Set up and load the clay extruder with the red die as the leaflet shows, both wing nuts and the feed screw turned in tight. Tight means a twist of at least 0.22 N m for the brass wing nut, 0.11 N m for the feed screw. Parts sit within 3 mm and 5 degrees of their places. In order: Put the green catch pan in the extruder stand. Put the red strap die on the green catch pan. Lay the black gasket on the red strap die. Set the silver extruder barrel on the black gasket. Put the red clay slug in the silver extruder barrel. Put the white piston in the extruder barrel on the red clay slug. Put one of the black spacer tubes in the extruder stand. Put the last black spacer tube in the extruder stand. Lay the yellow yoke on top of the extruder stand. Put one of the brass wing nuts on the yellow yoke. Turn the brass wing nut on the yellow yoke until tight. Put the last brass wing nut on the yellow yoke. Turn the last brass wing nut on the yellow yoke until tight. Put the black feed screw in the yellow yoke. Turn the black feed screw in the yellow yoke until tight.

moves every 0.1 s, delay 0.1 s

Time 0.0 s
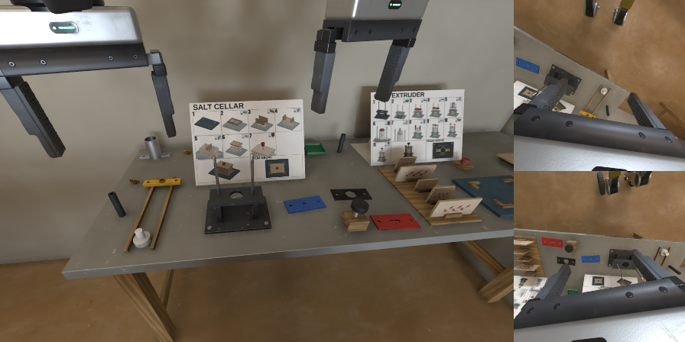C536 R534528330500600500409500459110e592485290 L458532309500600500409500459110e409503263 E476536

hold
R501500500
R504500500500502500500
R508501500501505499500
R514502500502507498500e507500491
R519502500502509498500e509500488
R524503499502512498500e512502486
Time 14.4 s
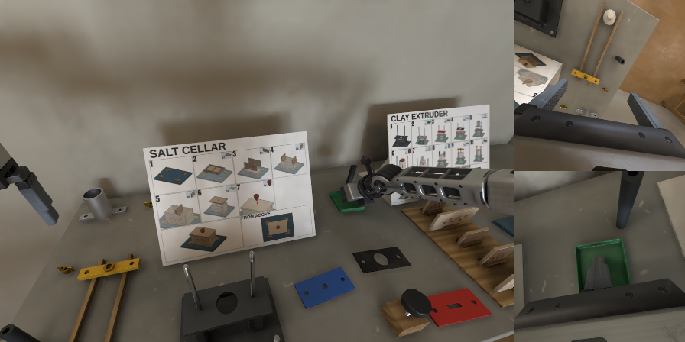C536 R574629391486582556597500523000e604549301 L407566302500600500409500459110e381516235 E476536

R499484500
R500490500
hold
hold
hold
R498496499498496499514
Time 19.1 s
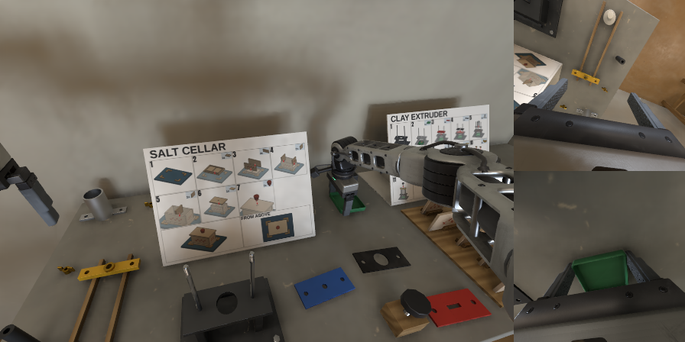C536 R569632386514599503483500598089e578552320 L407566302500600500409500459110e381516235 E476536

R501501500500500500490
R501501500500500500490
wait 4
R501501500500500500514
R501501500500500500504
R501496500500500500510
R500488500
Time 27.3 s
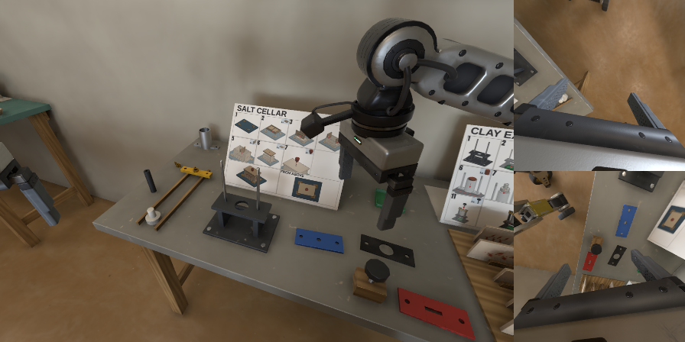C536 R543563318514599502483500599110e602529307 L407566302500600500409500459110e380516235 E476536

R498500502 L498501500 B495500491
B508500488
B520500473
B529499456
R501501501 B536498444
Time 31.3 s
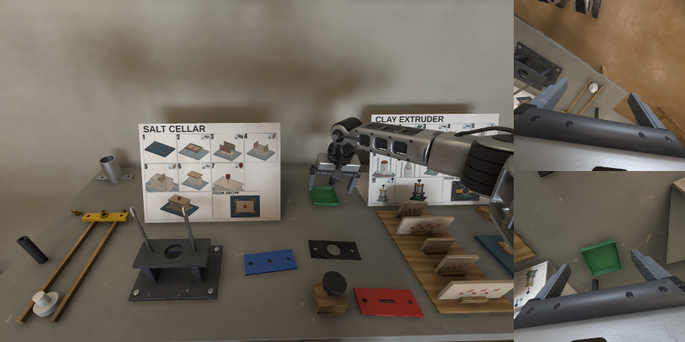C536 R557617386501599513400500508110e589545316 L397566276500600500409500459110e374523208 E476536

R501516506501495500500
hold
hold
hold
hold
R500510499
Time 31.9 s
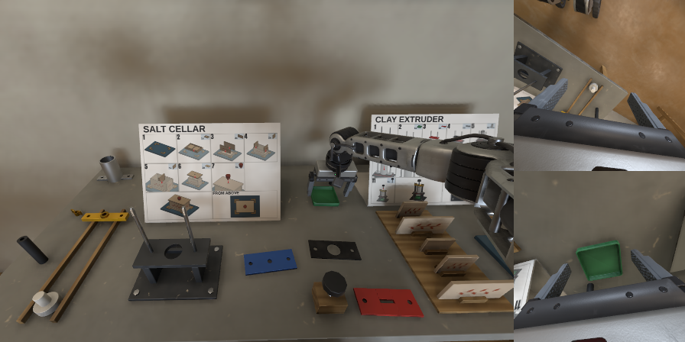C536 R558623388501599514400500502110e585548317 L397566276500600500409500459110e374523208 E476536

R501519498
R501522498
R500518499
R499511499
hold
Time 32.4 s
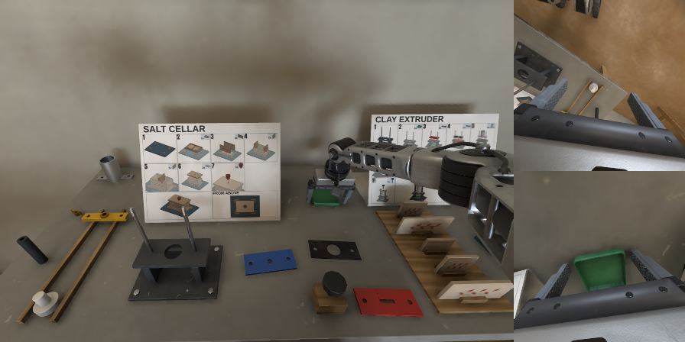C536 R558632388500599514400500502110e583552317 L397566276500600500409500459110e374523208 E476536

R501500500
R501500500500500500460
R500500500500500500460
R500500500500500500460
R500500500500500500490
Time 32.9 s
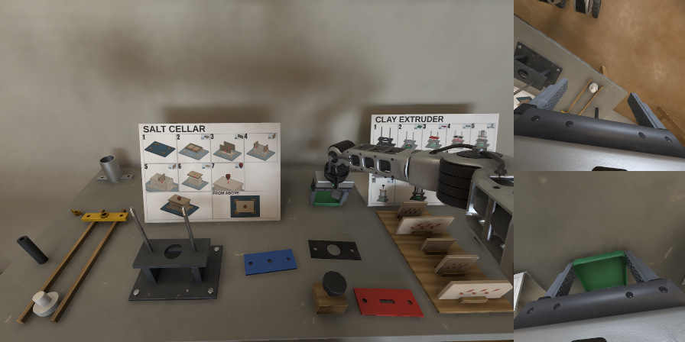C536 R558632387500599514400500502087e583553317 L397566276500600500409500459110e374523208 E476536

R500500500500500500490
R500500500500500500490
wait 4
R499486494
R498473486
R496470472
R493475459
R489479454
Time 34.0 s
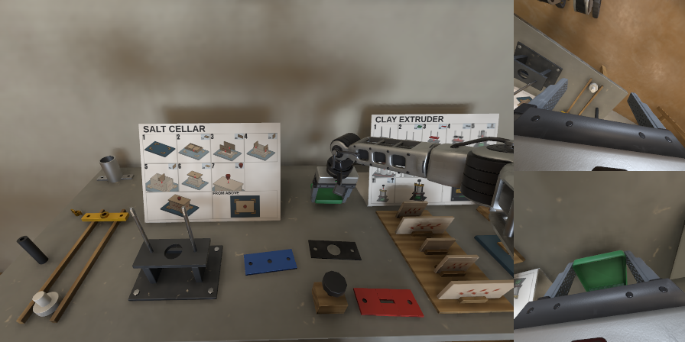C536 R557623381501599515400500502088e591547313 L397566276500600500409500459110e374523208 E476536

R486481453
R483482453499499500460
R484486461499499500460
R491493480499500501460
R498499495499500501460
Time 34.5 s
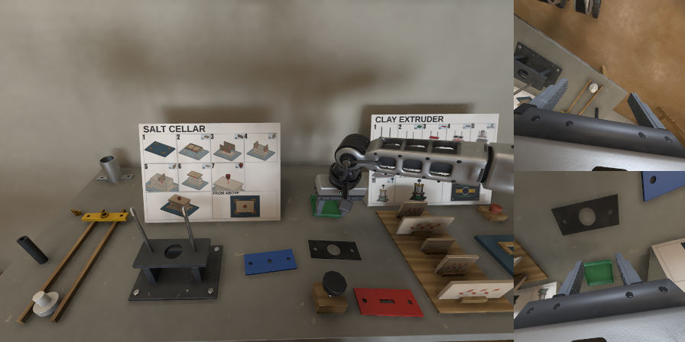C536 R549613356501599515400501501041e604542304 L397566276500600500409500459110e374523208 E476536

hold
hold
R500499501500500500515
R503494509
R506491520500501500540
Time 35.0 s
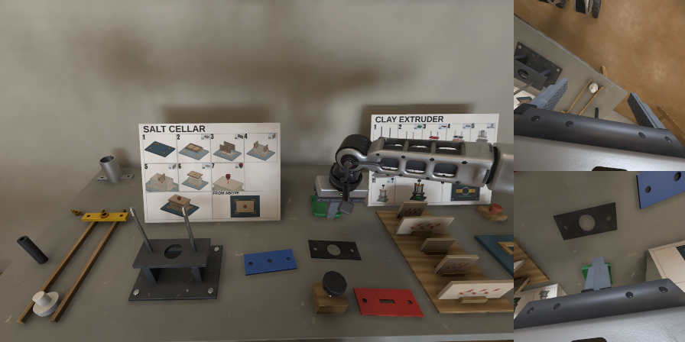C536 R549613355500599514400500501003e604542304 L397566276500600500409500459110e374523208 E476536

R509497529500502500540
R511506535500502500540
R511517534500502500540
R509525527500502500527
R506527517500502499500
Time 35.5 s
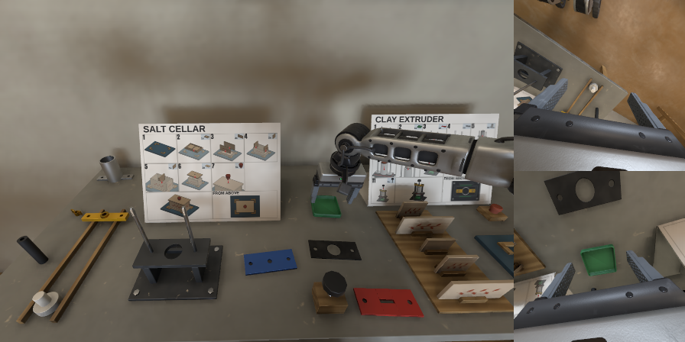C536 R554614371500599514400500504095e599543309 L397566276500600500409500459110e374523208 E476536

R502523508
R501514502
hold
hold
hold
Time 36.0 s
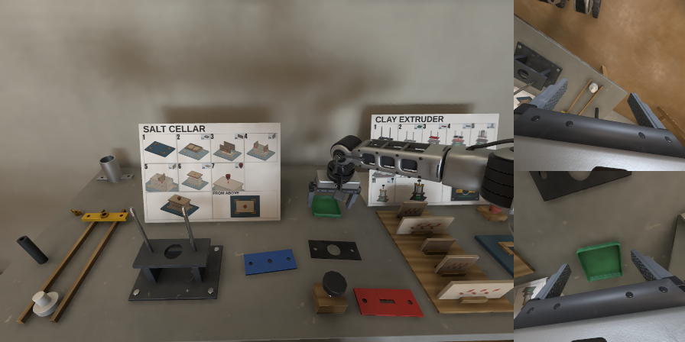C536 R555623375501599513400500506110e594547311 L397566276500600500409500459110e374523208 E476536

hold
R500509499500501501500
R501518498
R501521499
R500518500
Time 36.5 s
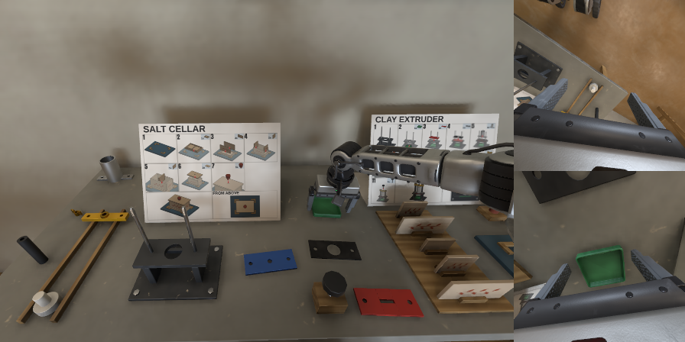C536 R556628375500599514400500506110e594549311 L397566276500600500409500459110e374523208 E476536

R499511500
hold
hold
R500500499500500500460
R500500500500500500460
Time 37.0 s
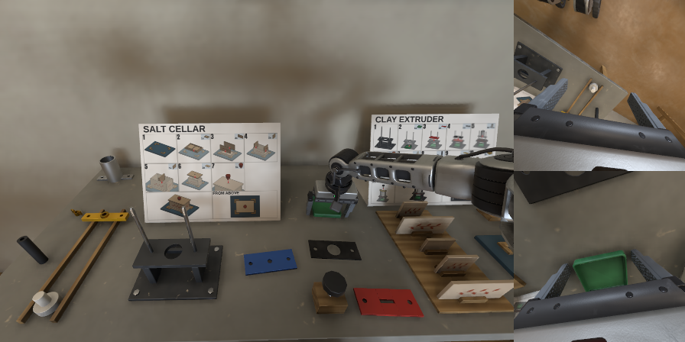C536 R556632375500599514400500506110e592551312 L397566276500600500409500459110e374523208 E476536

R500500500500500500460
R500500500500500500490
R500500500500500500490
R500500500500500500490
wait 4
R500484498
R500468494
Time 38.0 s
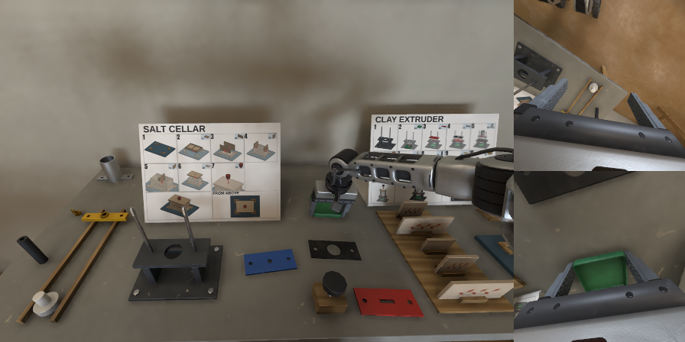C536 R556632374500599513400500506087e593551312 L397566276500600500409500459110e374523208 E476536

R498461484
R495461473
R491466464500499500500
R488473458
R485479454499499500500
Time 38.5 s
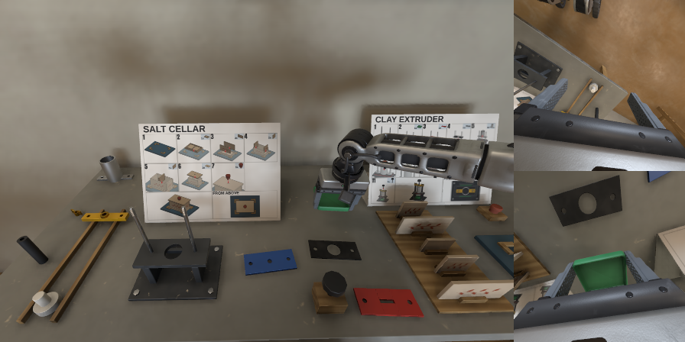C536 R553612361500599515400500506087e602543305 L397566276500600500409500459110e374523208 E476536

R482484453499499500500
R478488454
R475491455499499500500
R473493455
R470495457500499500500e491501511
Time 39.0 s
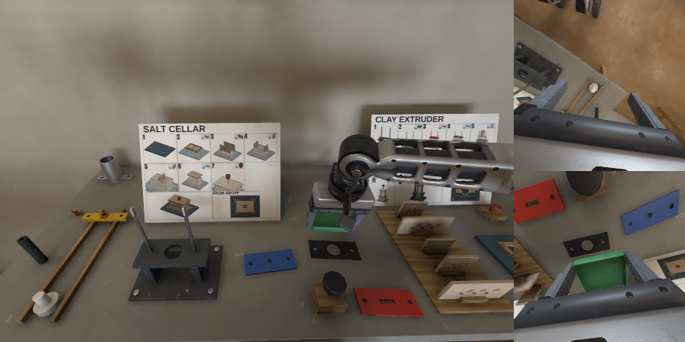C536 R541604336500599514400500504087e607540300 L397566276500600500409500459110e374523208 E476536

R466498459
R464499462499499500500
R462501464499498500500
R460502467
R457503469
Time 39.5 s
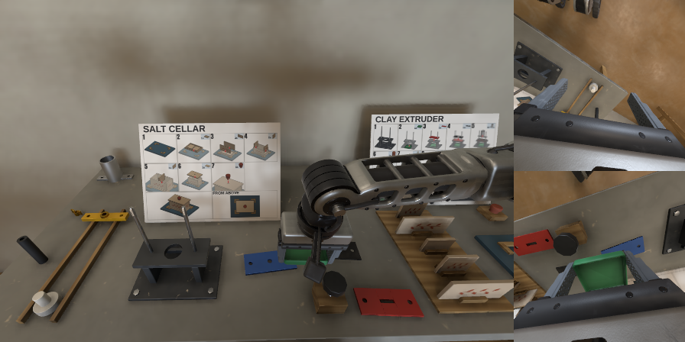C536 R522603314500599514400500502087e596544311 L397566276500600500409500459110e374523208 E476536

R455504472500499501500
R454506476
R453508479499499500500e440512516
R451508482e440511510
R450509485500499501500
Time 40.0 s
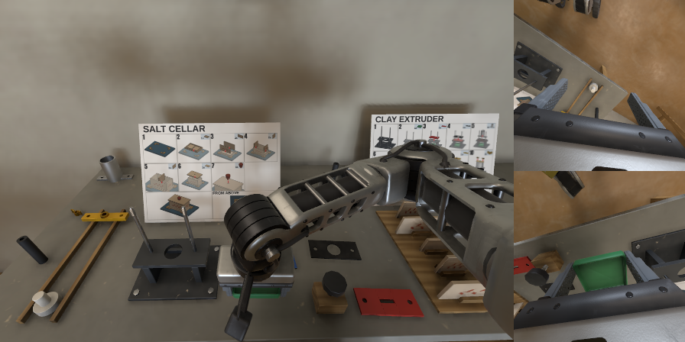C536 R497607300501599514400500500087e565553324 L397566276500600500409500459110e374523208 E476536

R450511488
R451513492500498501500
R451515495
R451518497
R453523500500499501500
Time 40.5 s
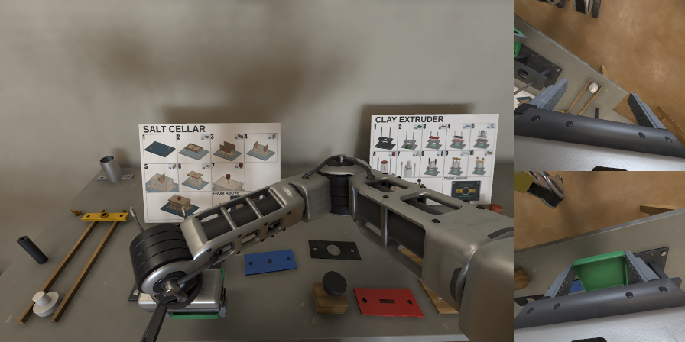C536 R469614295500599513400500499087e535559322 L397566276500600500409500459110e374523208 E476536

R458527503
R471528504
R483527503500499501500
R493517502
hold
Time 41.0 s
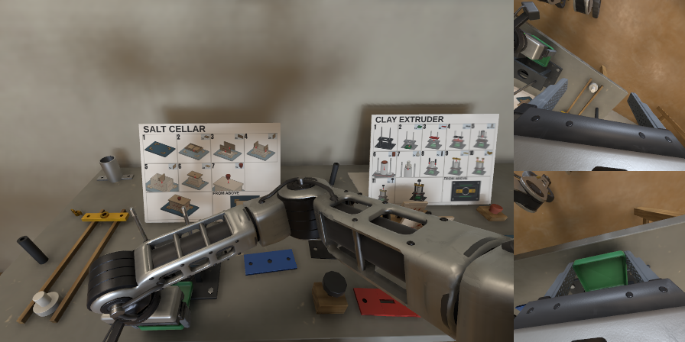C536 R452628296499599513400500497087e520564314 L397566276500600500409500459110e374523208 E476536

R500500501
hold
hold
hold
R500502507
R500504514499500500500
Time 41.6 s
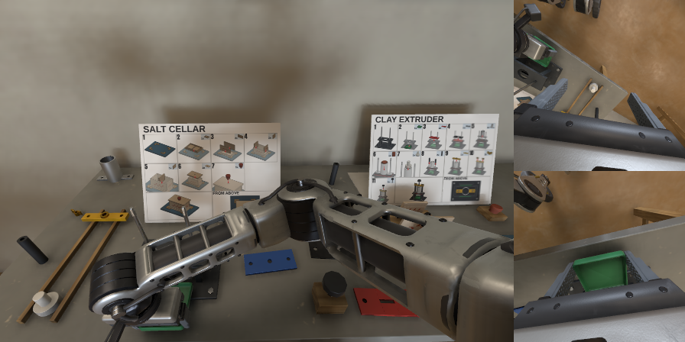C536 R452629296499599513400499497087e520565314 L397566276500600500409500459110e374523208 E476536

R500503519
R500501520
R500500520
R500501519
R499501517
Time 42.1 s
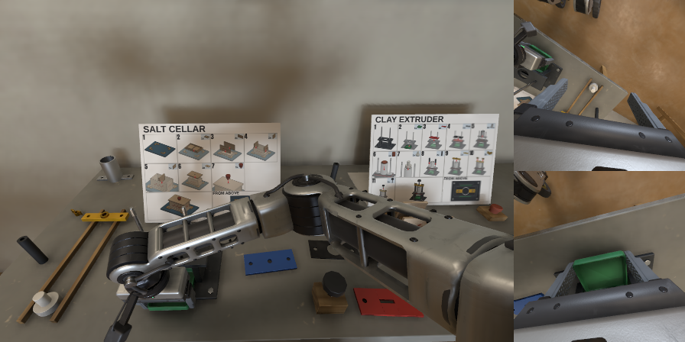C536 R452630307499599512400499497087e522563316 L397566276500600500409500459110e374523208 E476536

R499501516
R500502514
R500502511
R500501506
R500501502500500500515
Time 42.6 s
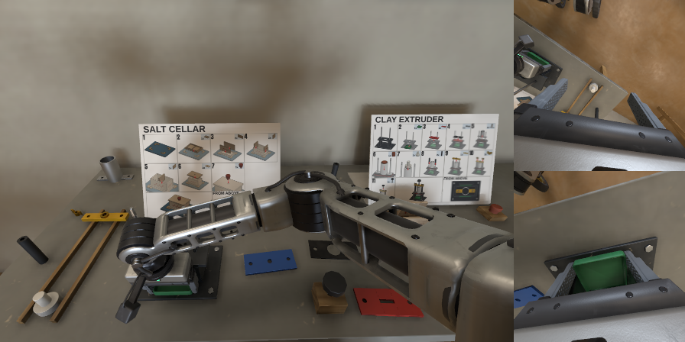C536 R452630314499599513400499497087e522562317 L397566276500600500409500459110e374523208 E476536

hold
R500501500
hold
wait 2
R500499492
R501499485
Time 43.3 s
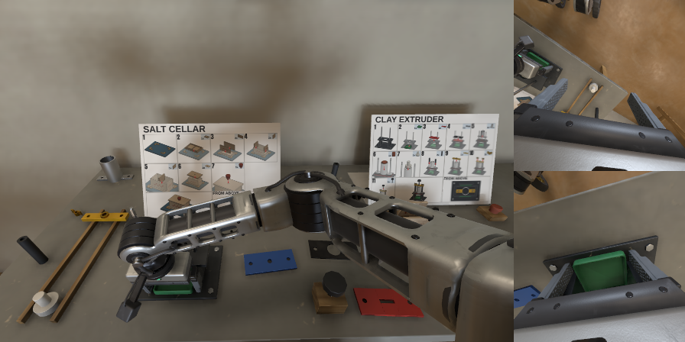C536 R452631314499599513400499497102e523562317 L397566276500600500409500459110e374523208 E476536

R501499482501500499500
R500499484
R500499491
R500499497
hold
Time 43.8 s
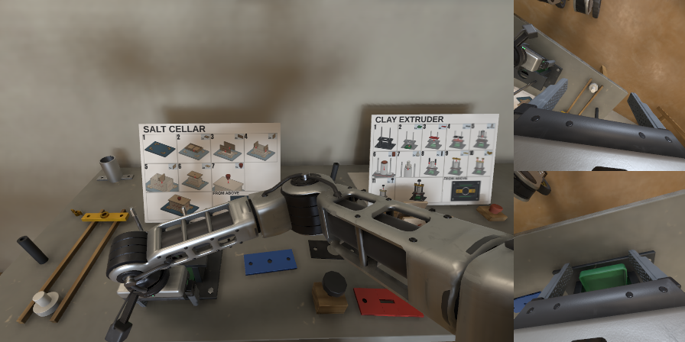C536 R452630307500599514400500497102e521563316 L397566276500600500409500459110e374523208 E476536

R500500500500500500460
R500500500500500500460
R500500500500500500460
R500500500500500500483
hold
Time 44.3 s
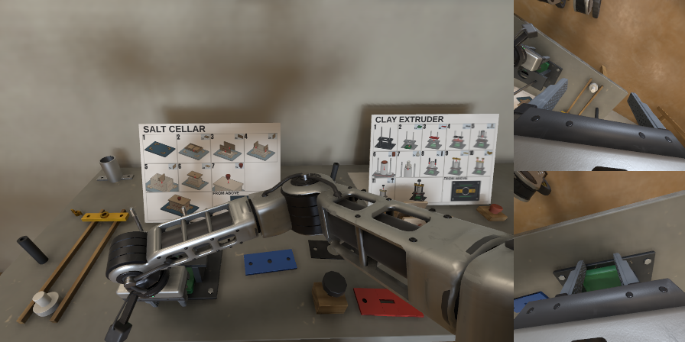C536 R452630307500599514400500497050e521563316 L397566276500600500409500459110e374523208 E476536

hold
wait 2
R500500504
R500500508
R499500510
R499500509
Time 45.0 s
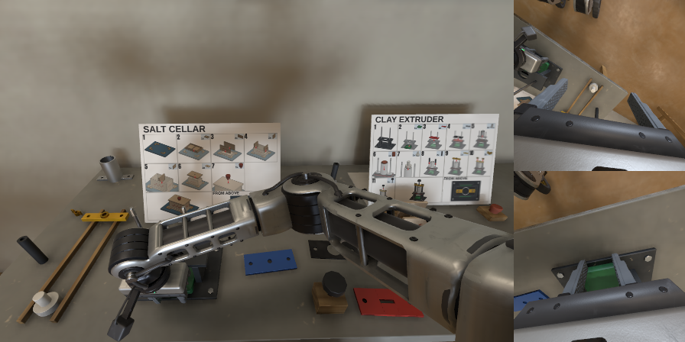C536 R452630309500599514400500497045e522563316 L397566276500600500409500459110e374523208 E476536

R500500509
R500500509
hold
R500500502
hold
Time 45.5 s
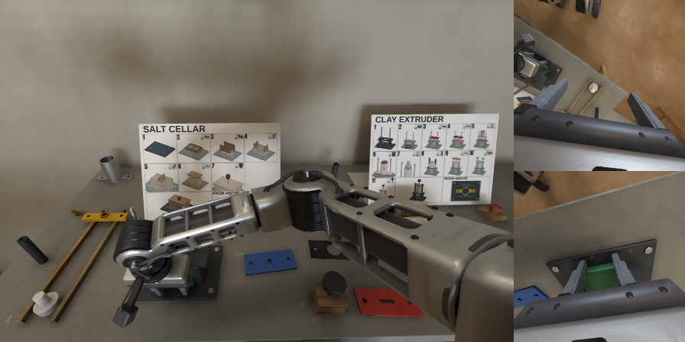C536 R452630313500599514400500497045e522562316 L397566276500600500409500459110e374523208 E476536

hold
R501485500e503497503
R502468500500501500503
R507458499500505500503
R512454499499509500500
R519454499499511500500
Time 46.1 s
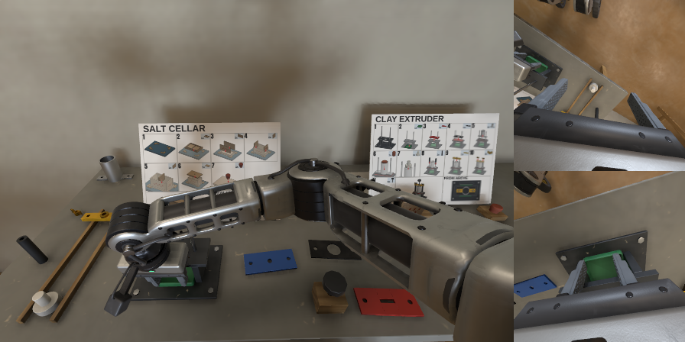C536 R453618313500599514400500501048e524557319 L397566276500600500409500459110e374522208 E476536

R524455499499512500504
R529457499499512500500
R532460499499512500500e526474511
R534462499499512499500e526466510
R536464499498513499504e531466508
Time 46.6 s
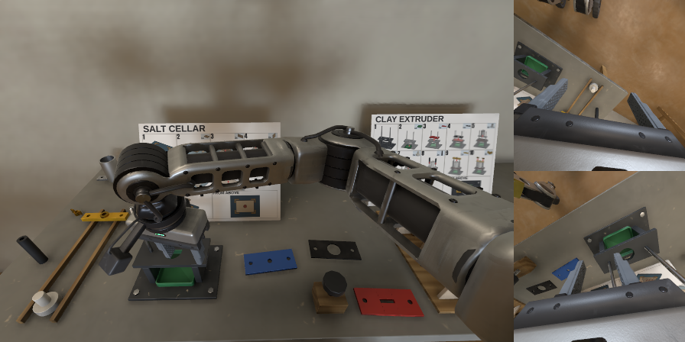C536 R467593312502599512403499523052e535546325 L397566276500600500409500459110e374522208 E476536

R538466498498513500500e535464505 Le500499499
R540467498498512500500e536467501
R541468498498512500500e538469497
R541470498499512500505e541475495
R543472498499513500500e542483492
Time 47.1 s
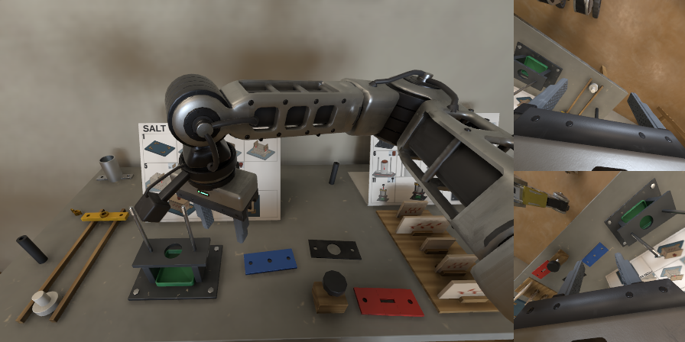C536 R488574311504600509410499545056e555527327 L397566276500600500409500459110e375522208 E476536

R544474498498513500500e544489489
R546476498498512500500e546488484
R547478499499512500505e548487479
R548481498499512500500e548494476
R549485498498512500500e547502473
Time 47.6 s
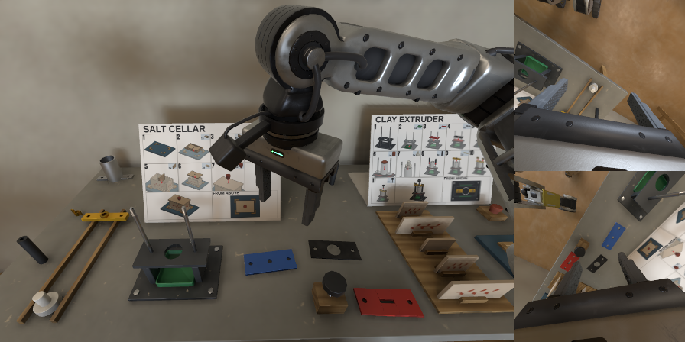C536 R513560311504600507423499564066e580519320 L397566276500600500409500459110e374522208 E476536

R550489498498513500500e547508469
R551494498499513500504e545513465
R551501498499512500500e542518461
R550509499499512501500e540520454
R547519499499512501500
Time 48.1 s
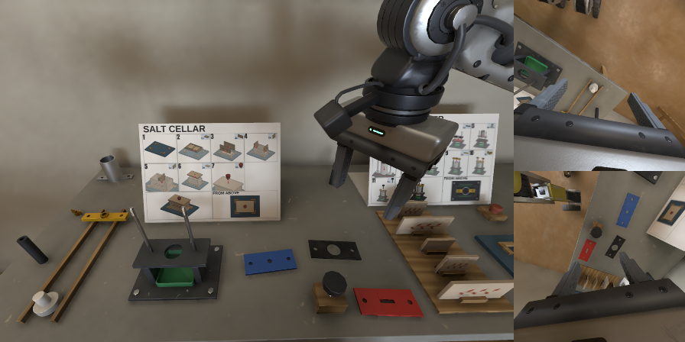C536 R541555310504600504440499580070e606525301 L397566276500600500409500459110e374522208 E476536

R542527498499512500505
R536535498499512500500
R530541499500512500500
R524545499500512500500
R519546499500512501504
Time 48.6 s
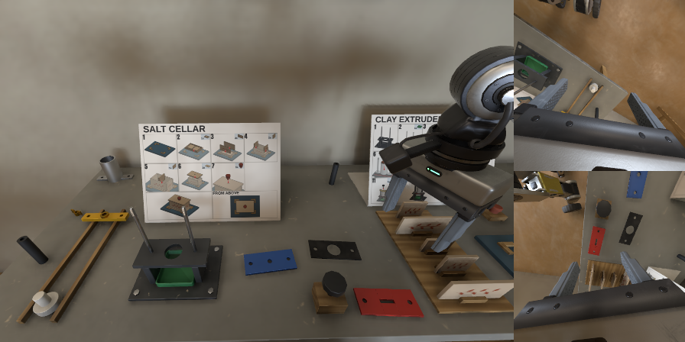C536 R563572309503600501461500592075e621536274 L397566276500600500409500459110e374522208 E476536

R515548500500512501500
R512549500500512501500e502501482
R508550500500512501500
R506550500500513501500
R504550500500512501500
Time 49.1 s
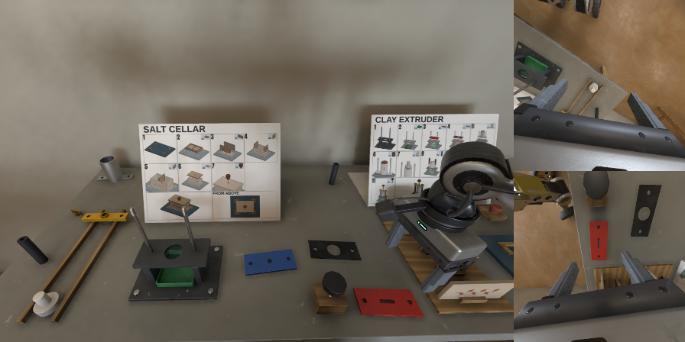C536 R570599309502600500483500599079e624537262 L397566276500600500409500459110e374522208 E476536

R502548500501511501500
R501541500501509501500e497501514
R501531500500506501500e498503512
R501517500
hold
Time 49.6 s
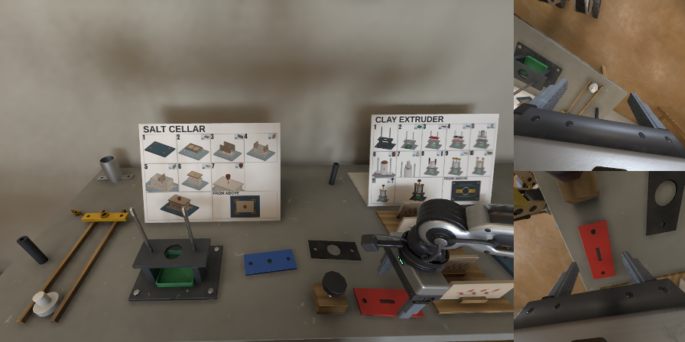C536 R572623309500600500502500600079e623536269 L397566276500600500409500459110e374522208 E476536

hold
hold
hold
R499508500
R499517499
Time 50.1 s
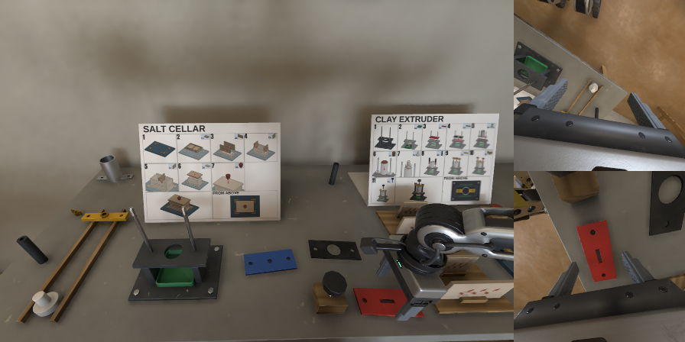C536 R572625309500600500502500600079e622536269 L397566276500600500409500459110e375522208 E476536

R500519499500501500500
R500517499e497497516
R500510499
hold
hold
